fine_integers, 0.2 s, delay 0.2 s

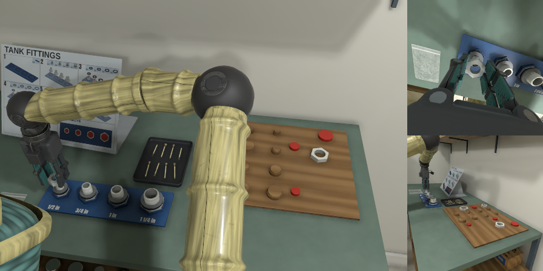R 596 249 89, 0 0 -100, -1 -100 0, 37. Base. Camera -39 -262 869, 73 11 -67, 14 -99 -1
59607,24941,8853,-31408,127,-9,3653,0,0,0

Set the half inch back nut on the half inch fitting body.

59651,24866,8606,-31406,126,-10,3178,12,0,0
